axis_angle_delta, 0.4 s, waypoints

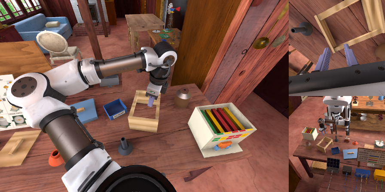R 597 -108 217, 7 12 -99, 87 -50 0, 36. Base. Camera 251 -14 599, 70 -12 -70, -17 -99 0

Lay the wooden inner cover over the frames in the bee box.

position: 4.7 14.9 0.0; rotation: -0.06 0.02 1.00 26.6
base: 0.0 0.0 0.0
